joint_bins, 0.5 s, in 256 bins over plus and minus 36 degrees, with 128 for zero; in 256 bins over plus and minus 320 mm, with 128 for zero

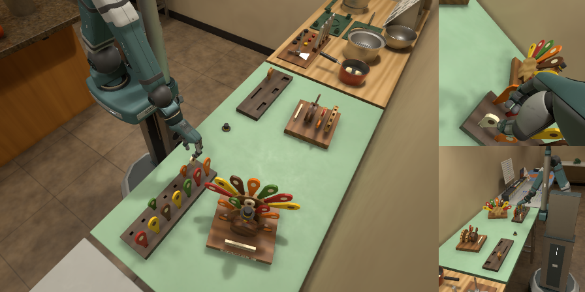R joints -88 17 138 -12 -8, 66 435 131, 8 1 -100, -8 100 0, 24, tips 16 27 124, 21 66 126, 4 66 125. Torso joints 728. Base. Camera 446 881 920, -47 -38 -80, -64 77 1

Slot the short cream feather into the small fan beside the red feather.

129 128 128 128 127 63 128 128 128 128 128 128 128 128 128 128 128 128 128
